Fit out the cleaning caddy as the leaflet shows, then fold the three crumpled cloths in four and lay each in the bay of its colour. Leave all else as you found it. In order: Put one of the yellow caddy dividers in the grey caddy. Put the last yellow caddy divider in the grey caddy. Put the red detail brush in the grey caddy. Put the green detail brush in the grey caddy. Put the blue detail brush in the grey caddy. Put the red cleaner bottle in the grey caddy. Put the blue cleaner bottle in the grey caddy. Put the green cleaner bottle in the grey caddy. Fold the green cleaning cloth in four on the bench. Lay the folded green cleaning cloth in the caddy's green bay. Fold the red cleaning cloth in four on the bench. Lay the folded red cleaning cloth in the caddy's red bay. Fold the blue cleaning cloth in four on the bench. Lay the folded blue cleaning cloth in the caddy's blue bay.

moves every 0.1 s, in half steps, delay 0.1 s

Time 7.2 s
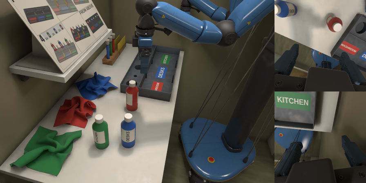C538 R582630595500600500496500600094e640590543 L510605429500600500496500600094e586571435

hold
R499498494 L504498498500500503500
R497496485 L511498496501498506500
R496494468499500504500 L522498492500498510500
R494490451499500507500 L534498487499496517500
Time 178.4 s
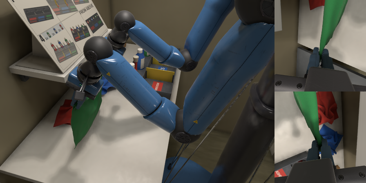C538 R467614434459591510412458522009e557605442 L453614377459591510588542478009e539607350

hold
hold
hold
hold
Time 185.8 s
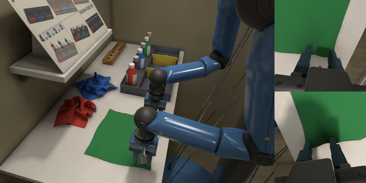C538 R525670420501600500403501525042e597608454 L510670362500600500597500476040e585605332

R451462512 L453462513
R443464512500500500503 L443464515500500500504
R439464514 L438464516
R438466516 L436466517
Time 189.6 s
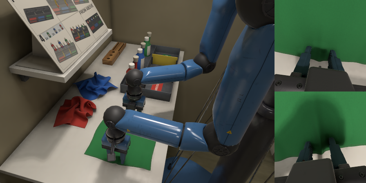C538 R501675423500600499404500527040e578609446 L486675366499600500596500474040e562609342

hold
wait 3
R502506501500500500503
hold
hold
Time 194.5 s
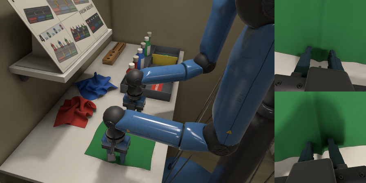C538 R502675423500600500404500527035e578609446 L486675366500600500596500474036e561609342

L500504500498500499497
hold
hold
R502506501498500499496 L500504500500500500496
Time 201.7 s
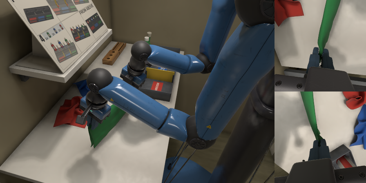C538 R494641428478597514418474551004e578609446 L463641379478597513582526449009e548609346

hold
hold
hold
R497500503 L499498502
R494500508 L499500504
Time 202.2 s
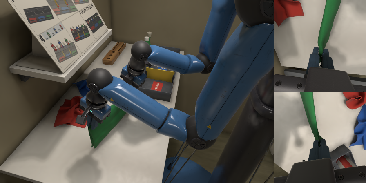C538 R494641428478597514418474551004e578609446 L463641379478597513582526449009e548609346

R490500512500496500500 L496500507500496500500
R484500516502494501500 L494500511500494500500
R481500520500494503500 L494500513502492501500
R478500523500492503500 L493502515502492501500
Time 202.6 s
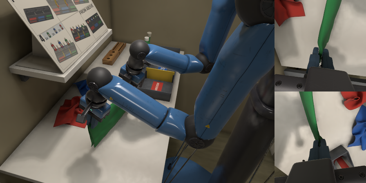C538 R492641430478597513417474549004e577609446 L462641381477597513583526451009e547608347

R481502520502492501500 L496502515502492501500
R487504515502494501500 L500504510500492503500
R498510509500494503500 L509510502
R510514500502496504500 L517514496502498501500
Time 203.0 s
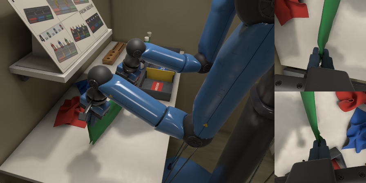C538 R488642435476596513415473544004e576609446 L461642383475596512586528456010e547608348

R522520492503498505500 L525520492502498504500
R531528487503500505500 L531526487503498505500
R534534484502500507500 L535534483505500507500
R535536483502500507500 L535538483504500508500
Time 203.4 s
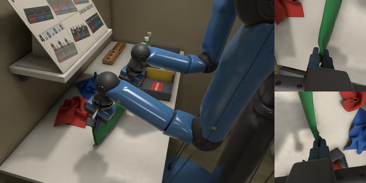C538 R492647434473595514415469542004e582609447 L466646382473595513586530458010e554609345

R535538483502500507500 L535538483502500507500
R537540484502500507500 L535538483502500507500
R537540484504500508500 L535540483504500508500
R535540483505500509500 L535540483505500509500
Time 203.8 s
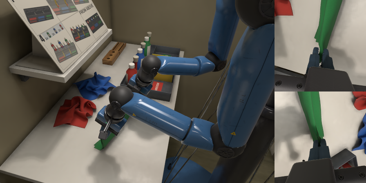C538 R500655430468593516417464542004e592609451 L474655378468593515584536459010e567609340

R535538483505500509500 L535540483507500511500
R535538483505498509500 L535538483507500511500
R534536484504498511500 L534536484504500511500
R533536486504500511500 L534534484504500511500
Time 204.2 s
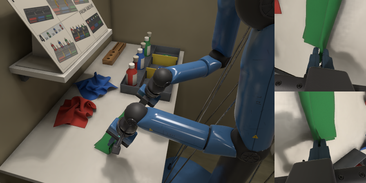C538 R507664426461590520419456540004e598608456 L482664374461590520581544460009e579606335

R531532484504500508500 L531532484505500509500
R530526486504500508500 L528528485504500508500
R525520489 L525520489502500507500
R518516491502500504500 L520514491502500504500
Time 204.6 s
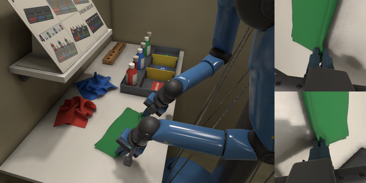C538 R514671423454586522423449538004e600607462 L488671371454586522577551462009e589603333

R512510495 L514510493
R508506496 L508506496502500501500
R504502498 L503502500
R501500498
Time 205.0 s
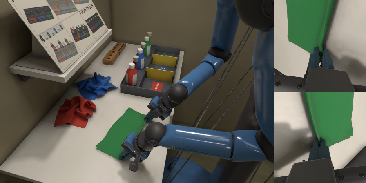C538 R517673421453585523424447538004e600606464 L492673369452585523576553462009e593601332

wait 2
R500500500500500500510
R500500500500500500505
R500498500500500500511 L500498500500500500505
hold
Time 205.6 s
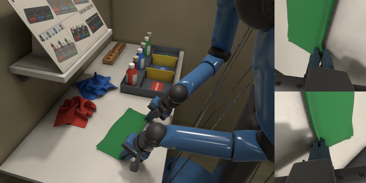C538 R517673421453585523424448538009e599606464 L492673369452585523576553462009e593601332

L501498498
hold
R500498500500500500507 L500500500500500500507
R501496498 L500498500
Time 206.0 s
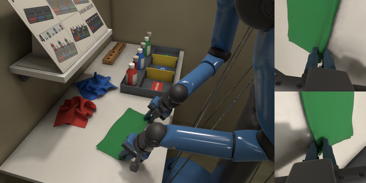C538 R517673421453585523424447538020e600606464 L492673369452585523576553462021e593601332

R503496500500500500504 L501496498500500500504
R503494500 L504494498
R507490498500500497503 L507490498498500496503
R512486495498500496500 L511484496497500495500
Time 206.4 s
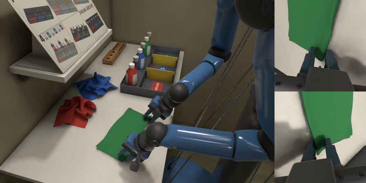C538 R518672421453585523424448538028e600606464 L492672369453585523576553462028e594601332

R514478493496500492509 L512478495496500492509
R511470493495500488500 L514472493495500488500
R507464495491500482507 L509466495493500484507
R501462498489500478500 L501462498490500481500
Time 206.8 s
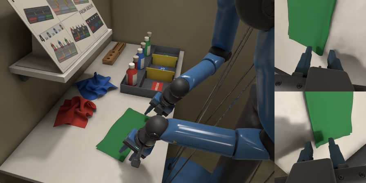C538 R521666420460589520420455539044e600606464 L495666367459589520580545461044e594601331

R490462502489498478503 L496460502488496477503
R479462506489494478500 L493462505489492475500
R470466511489488478504 L494466508494488476503
R460472514493480481500 L495472509495482478500
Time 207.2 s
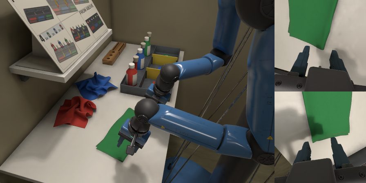C538 R518658421475596511412472540051e600607459 L495658368474596512588528461051e586604333

R453478516493476484503 L498476509497478482503
R448480519493474486500 L499480507497474485500
R449482518495474488500 L499484507499474486500
R454484514495476491500 L501486508500478487500
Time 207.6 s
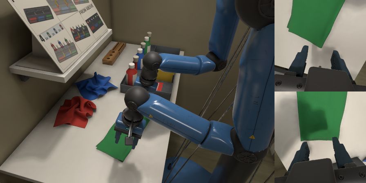C538 R507653424486599502404486524054e592609451 L494653370486599506596515477053e576607335

R464488512496482492500 L501488506500482490500
R477492509498488496500 L499492504498488493500
R489496504500492497500 L500496503498494496500
R497498500
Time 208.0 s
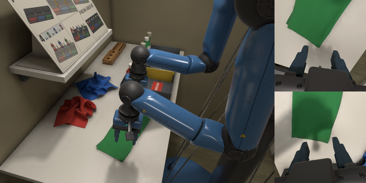C538 R501651427491600497401491512054e582609447 L494651371492600504599509489053e571608337

hold
hold
R497500497500496500500 L503500503500496500500
R491502495498492499500 L505502507501490498500
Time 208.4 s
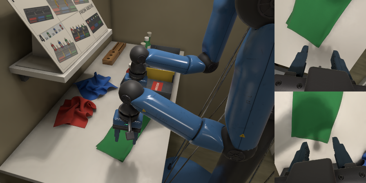C538 R500651427492600498401492510054e581609447 L494651371492600504599508490053e571608337

R486506491498484499500 L508506512504484498500
R481508489498478496500 L512508517504478498500
R474508484498472496500 L516510521503472497500
R473510483497468495500 L516510524504468495500
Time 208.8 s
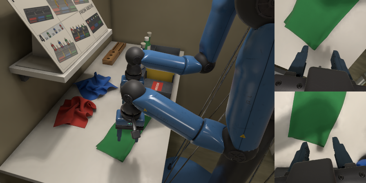C538 R497652425494600495400494497054e577609446 L496652374493600505600507504053e571608337

R473510480497466495500 L518512525505466497500
R471510481497466495500 L518512525505466497503
R473510483497464495500 L518510525505466497500
R473510483498464496500 L518510525505466497500
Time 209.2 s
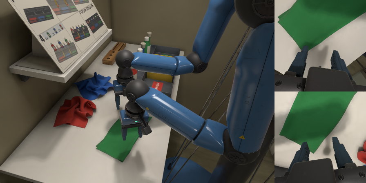C538 R490655420500600492404498471054e568608444 L500655380494600507595504530054e572608335

R476512482498466496500 L517514527505466497500
R480514481498466496500 L514516527504466495500
R485516480498466499500 L510516526503466497500
R489520478498466499500 L504518527503466500500
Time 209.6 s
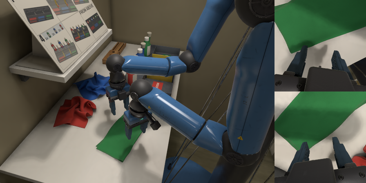C538 R485658416506599492416501446054e560606442 L504658386494600508584500554056e571608334

R495522478500466500500 L501522527502466501500
R498522477499466502500 L500522526500466500500
R498522477499466502500 L500522526500466500500
R497522479500468500500 L500524526501466498500
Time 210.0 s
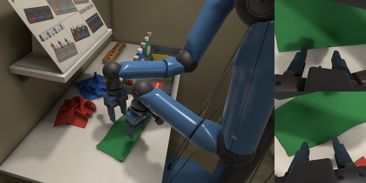C538 R484663411508599493433500426054e556604439 L504663391492599506567500574056e568608334

R497524482500472500500 L499524523501472498500
R499526486500478500500 L499524517500478500500
R499528492500486500500 L500528510500486500500
R500528497499494502500 L501528506500494500500
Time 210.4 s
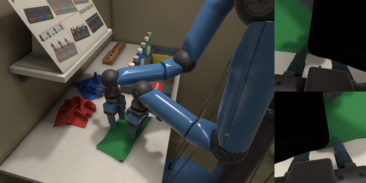C538 R484669408510599495448501414054e553603437 L504669396492600505551500586056e565609336

R500526500499498502500 L500526503502498501500
R500522500 L500522500
R500514500 L501516498500500500497
R500510500 L500510500500500500490
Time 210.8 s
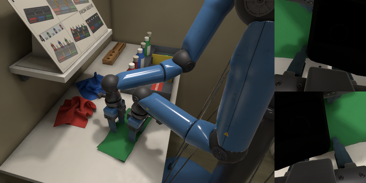C538 R484674408509599495450500413054e553603437 L504674396491599505550500587056e565609336

L500504500500500500490
L500504500
L500504500500500500509
hold
hold
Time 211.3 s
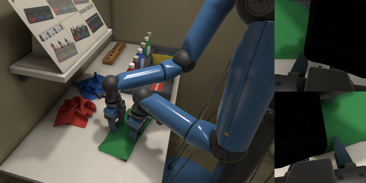C538 R484675408509599495450500413054e552603437 L504675396491599505550500587047e565609336

hold
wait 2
R500504500500500500497 L500504500501500498497
hold
hold
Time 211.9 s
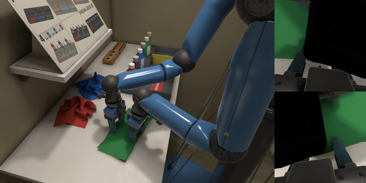C538 R484675408509599495450500413054e552603437 L504675396491599505550500587055e565609336

hold
R500504500501500498497 L500504500500500500497
hold
hold
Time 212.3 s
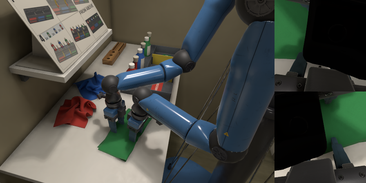C538 R483675407509600495450500413049e552603437 L504675396491599505550500587050e565609336

hold
R502504501498500499497 L500504500500500500497
hold
L500504500500500500497
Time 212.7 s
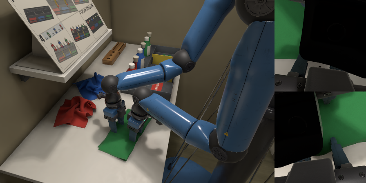C538 R483675407509599495450500413046e552603437 L504675396491599505549500587047e565609336

hold
R502504501500500500497 L501504498501502498497
hold
R502504501501500498497 L500504500500500500497
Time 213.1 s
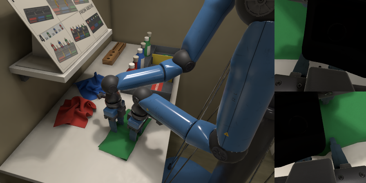C538 R483675407509599495450500413043e552603437 L504675396491599506550500587042e565609336

hold
hold
hold
R502504501500500500497 L500504500500500500497
hold
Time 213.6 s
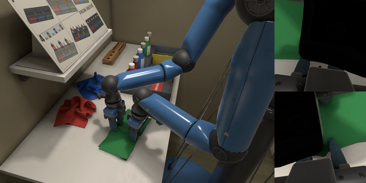C538 R483675407509599495450500413040e552603436 L504675396491599505550500587039e565609336

R502504501500500500497 L501504498500500500497
hold
hold
hold
R502504501500500497497 L500504500500500497497
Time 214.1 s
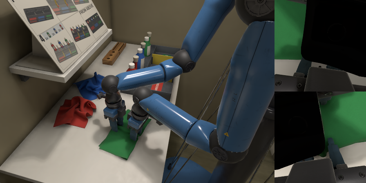C538 R483675407509600495450500413035e552603437 L504675396490599505550500587034e565609336

hold
R502504501500500500497 L500504500500500500500
hold
R502504501500500500497 L501502498500500500497
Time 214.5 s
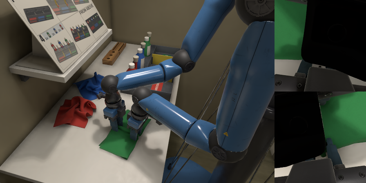C538 R483675407509599495450500413029e552603437 L504675396491599505550500587031e564609337

hold
R502504501501500498497 L500504500500500500497
hold
hold
